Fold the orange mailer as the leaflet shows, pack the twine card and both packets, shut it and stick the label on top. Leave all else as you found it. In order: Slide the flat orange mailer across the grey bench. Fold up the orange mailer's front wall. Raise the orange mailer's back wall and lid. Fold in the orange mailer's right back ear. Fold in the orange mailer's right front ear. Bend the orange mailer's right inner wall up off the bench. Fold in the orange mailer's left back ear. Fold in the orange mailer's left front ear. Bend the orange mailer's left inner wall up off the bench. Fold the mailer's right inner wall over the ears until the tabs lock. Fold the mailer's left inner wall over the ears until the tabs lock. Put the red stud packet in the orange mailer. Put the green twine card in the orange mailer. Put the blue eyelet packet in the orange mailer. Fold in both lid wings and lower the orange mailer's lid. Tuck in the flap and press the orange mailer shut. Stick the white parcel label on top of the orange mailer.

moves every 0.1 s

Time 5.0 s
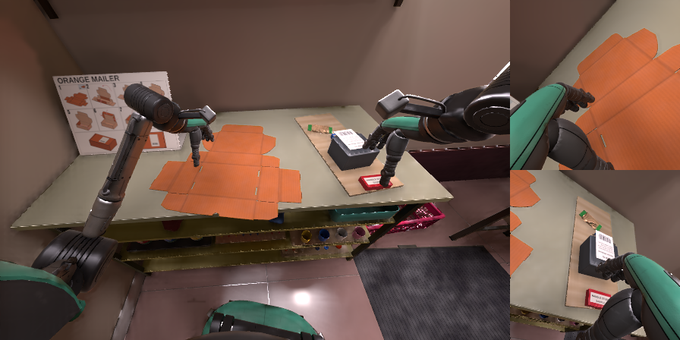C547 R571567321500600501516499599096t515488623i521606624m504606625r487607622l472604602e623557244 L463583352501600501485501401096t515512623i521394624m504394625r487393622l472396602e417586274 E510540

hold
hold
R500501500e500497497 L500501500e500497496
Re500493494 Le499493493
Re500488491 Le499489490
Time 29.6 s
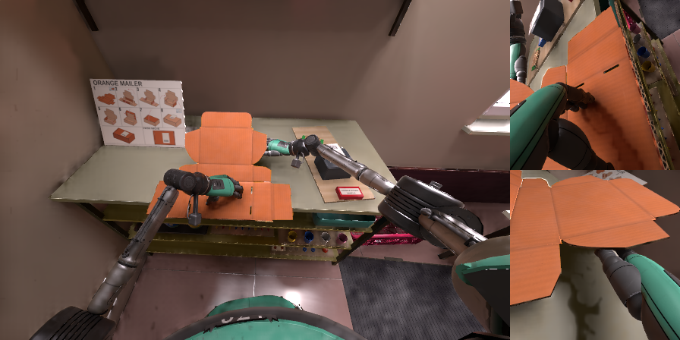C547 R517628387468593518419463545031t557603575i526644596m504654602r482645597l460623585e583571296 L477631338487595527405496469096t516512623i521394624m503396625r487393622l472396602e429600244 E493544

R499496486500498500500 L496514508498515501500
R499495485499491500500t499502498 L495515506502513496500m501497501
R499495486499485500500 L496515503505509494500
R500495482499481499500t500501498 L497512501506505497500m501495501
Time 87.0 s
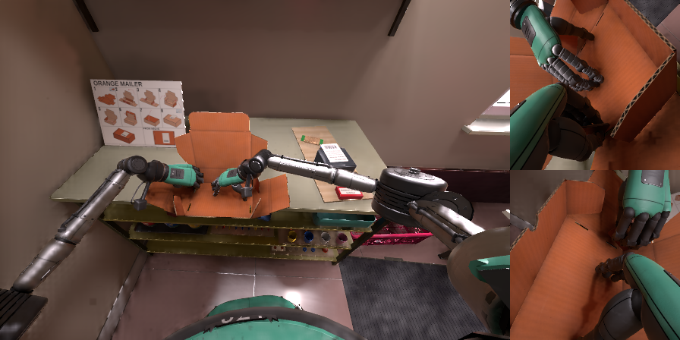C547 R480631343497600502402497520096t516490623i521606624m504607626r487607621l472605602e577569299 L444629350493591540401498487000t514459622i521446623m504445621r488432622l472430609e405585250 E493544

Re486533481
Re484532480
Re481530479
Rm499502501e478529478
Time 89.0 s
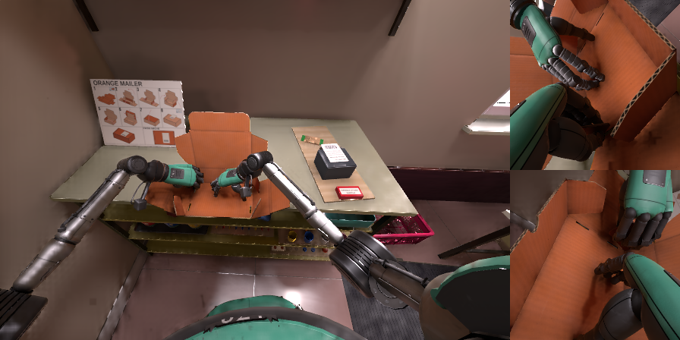C547 R480631343499600501402499520093t515494624i521600626m503606624r487599621l472600605e559595277 L444628349493592540401498487000t514459622i521446623m504445621r488432622l472430609e405585250 E493544

R500498500i500488500m501486501r500487500l501491504e507494509
R501480499498501497500t500514500i500488500m501486501r500487500l501490504e513488516
R501461498498501497500t500510500i500488500m501487501r500487500l500491502e514482521
R501448497499502497500t500503500i500489500m500488500r500494500l500492501e508482520
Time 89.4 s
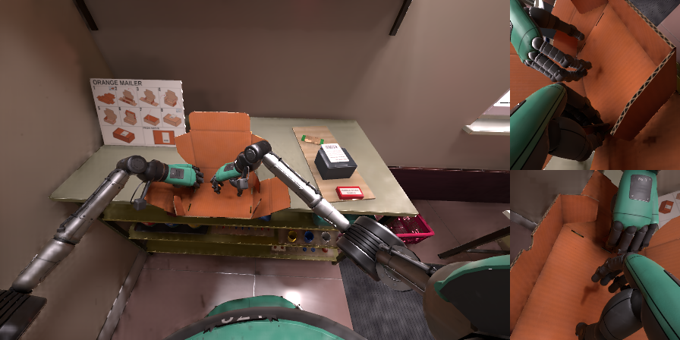C547 R480621341503600499402503521060t515511624i521585625m504589625r487583621l473587609e563590283 L444628349493592539401498487000t514458622i521446623m505445621r488432622l472430609e405585249 E493544

R502448495499502497500t500504500i500495500m500489500r500495500l500495500
R511452493501504500500i500496500m500495500l500496500
R524460491503506502500t500499500i500499500m500501500
R538472487505509504500t501513498i500491499m500497499
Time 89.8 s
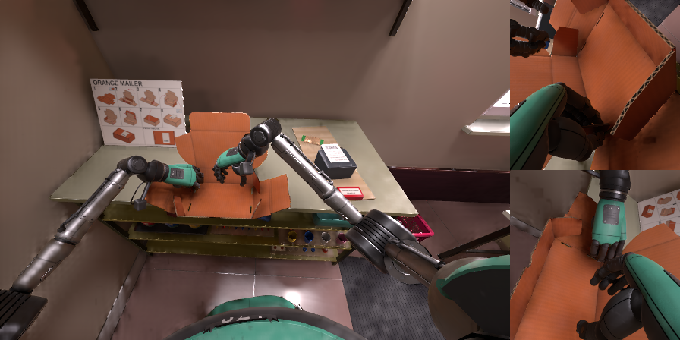C547 R487603338502600502404501528053t515513624i521580625m504582625r487580621l472582609e569587285 L444629349493592540401498487000t514458622i521446623m505445621r488432622l472430609e405585249 E493544

R547481485507510506500t500501500i500499500m500498500
R551487485509510507500t500508500i500496500m500496500
R551489486509508508500t500495501i500504501m500500501
R552493491506503507500t500496500i500503500
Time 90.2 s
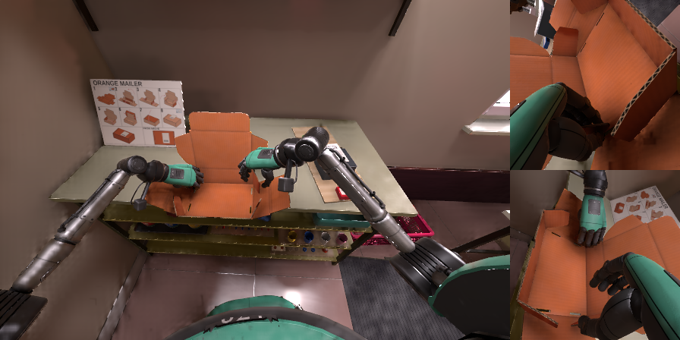C547 R507597332492599515409487539045t515518625i521577626m504579625r487580621l472582609e588591272 L444629349493592539401498487000t514458622i521446623m505445621r488432622l472430609e405585249 E493544

R553497496504498506500e542493464
R554501502502493505500e536490470
R554503506501489505500e530487476
R554506508500487505500e524487482
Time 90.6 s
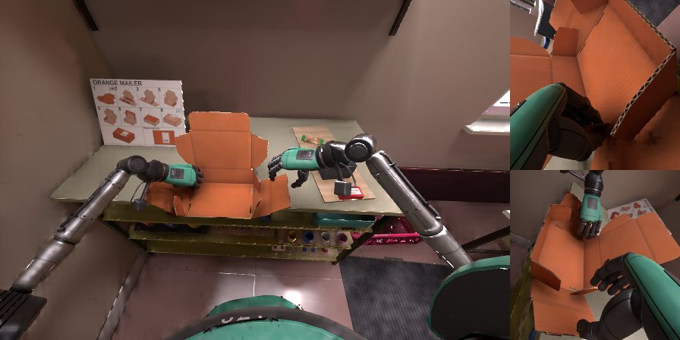C547 R528597333483597516406479528051t515514624i521579625m504580626r487580621l472582609e604587259 L444629349493592539401498487000t514458622i521446623m505445621r488432622l472430609e405585249 E493544

R552510509500486504500
R543523509499487502500
R532535511498488500500
R523545511497489498500
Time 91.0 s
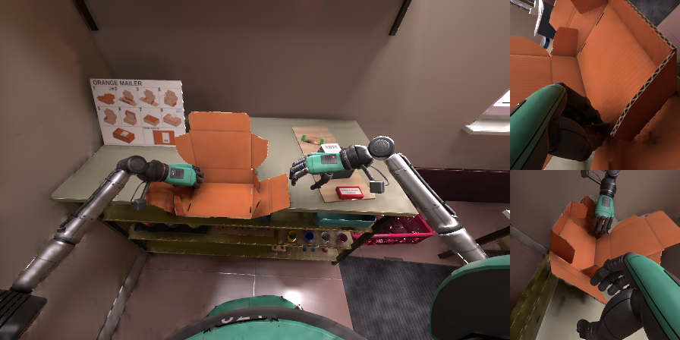C547 R544607337477597511404476511051t515514624i521579625m504580626r487580621l472582609e608584256 L444628349493592540401498487000t514458622i521446623m505445621r488432622l472430609e405585249 E493544

R516545511497490498500
R509530507498494498500
hold
R500501501
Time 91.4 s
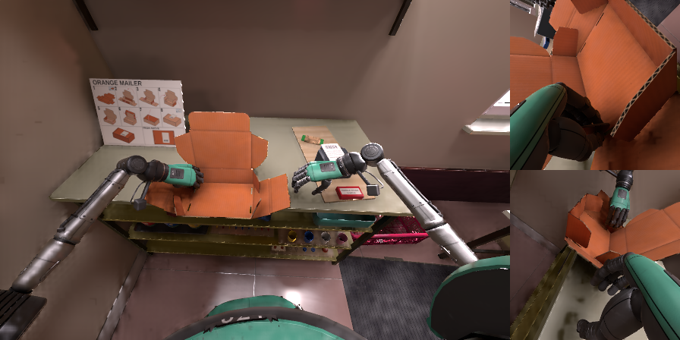C547 R548617339478597507403478505051t515514624i521579625m504580626r487580621l472582609e606585259 L444628349493592539401498487000t514458622i521446623m505445621r488432622l472430609e405585249 E493544

R499500500500500500500
R500500501
hold
R499502501
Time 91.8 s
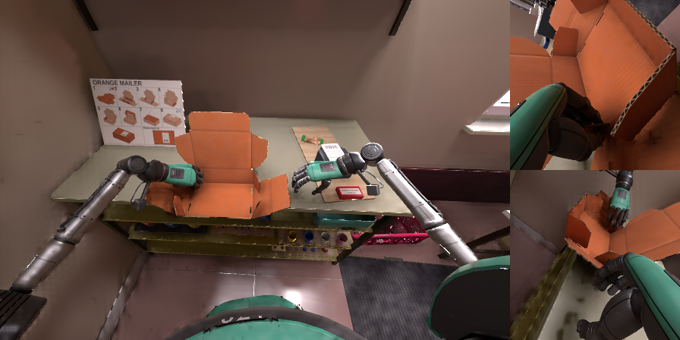C547 R548617339478597507403478505051t515514624i521579625m504580626r487580621l472582609e606585259 L444628349493592539401498487000t514458622i521446623m505445621r488432622l472430609e405585249 E493544

R495515501
R490526501501499502500
R483513503502499507500
R477490506504499512500
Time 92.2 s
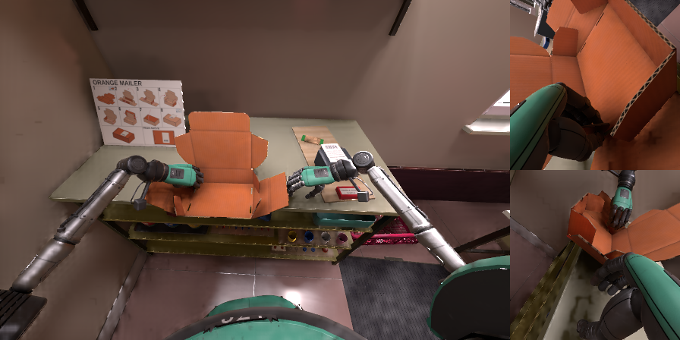C547 R542623340472596508404472503051t515514624i521579625m504580626r487580621l472582609e602588259 L444628349493592539401498487000t514458622i521446623m505445621r488432622l472430609e405585249 E493544

R474477508505499514500
R475477507505498514500
R476481507505498514500
R476485507505498513500m500500499
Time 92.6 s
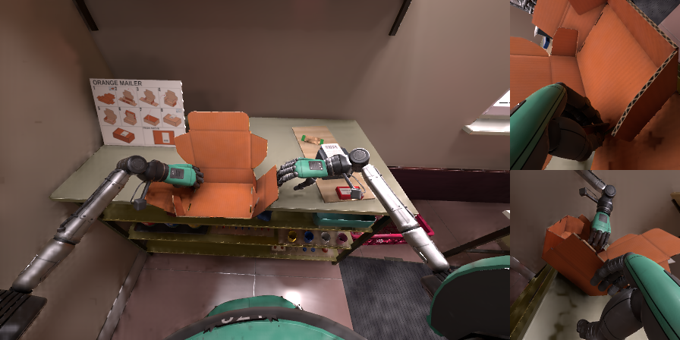C547 R532614343454587514412453498050t515514624i521579625m504579626r487580621l472582609e597591260 L444628349493592540401498487000t514458622i521446623m505445621r488432622l472430609e405585249 E493544

R473491509505498513500 L500504500500499500500
R470496510505498512500 L501506499501497500500
R467500509506498513500 L502508498501496500500
R467502507506498514500 L502508498501497500500
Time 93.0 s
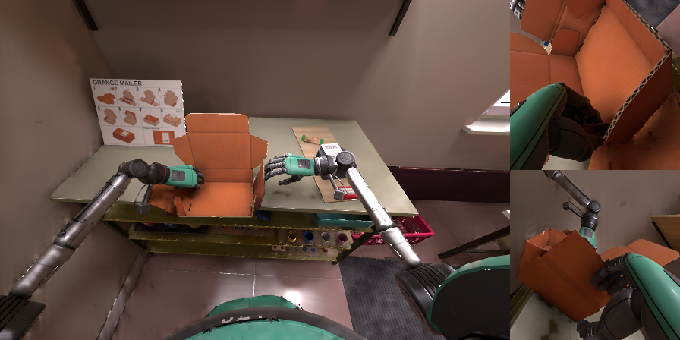C547 R519612346438576518422439491050t515514624i521579625m504579625r487580621l472582609e588595263 L445630348492591541401498483000t514458622i521446623m505445620r488432622l472430609e405586248 E493544

R468506505506497514500 L501508499500497500500
R470509503505497513500m500501501 L500508499500498500500
R473508498503498509500 L500510500
R476504495502499505500 L499512500
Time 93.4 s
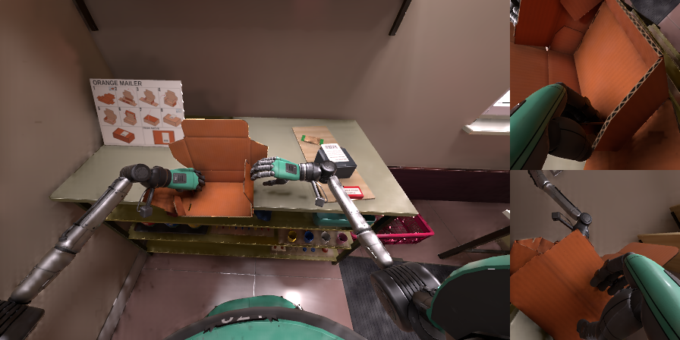C547 R507613347426564520433427484050t515514624i521578625m504580626r487580621l472582609e578598264 L445632348491590542402498482000t514458622i521445623m505445620r488432622l472430609e405586246 E493544

R479501496501500500500
R482501498501501495500
R485501500502503489500i501506501
R488503501502505483500i501507501 Li500507497
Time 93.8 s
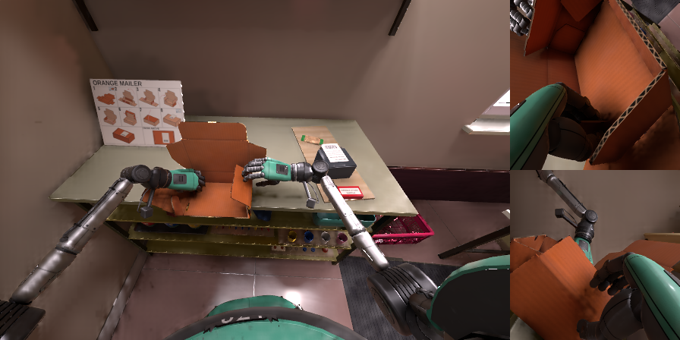C547 R501613346432569523427434484049t515514624i521576625m504580626r487580621l472582609e576599263 L445632348491590542402499481000t514458622i521445623m505445620r488432622l472430609e405587246 E493544

R490503501501506481500i501507501
R491502501501506480500
R492501501501506480500
R493501501501507480500
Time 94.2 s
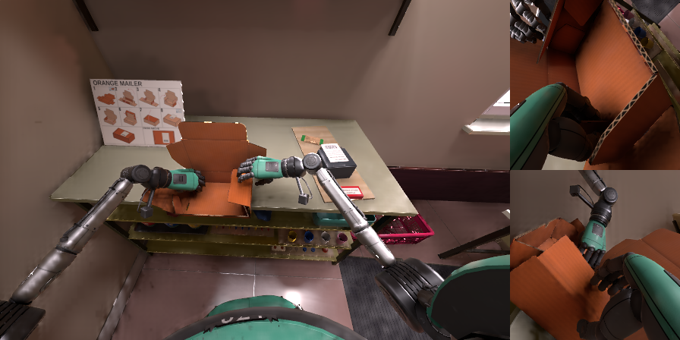C547 R499614346454584529411455490051t515514624i521580625m504580626r487580621l472582609e580597265 L445632348491590542402499481000t514458622i521445623m505445620r488432622l472430609e405587246 E493544

R493500502501507480500
R494500502501507481500
R496500503501505487500
hold
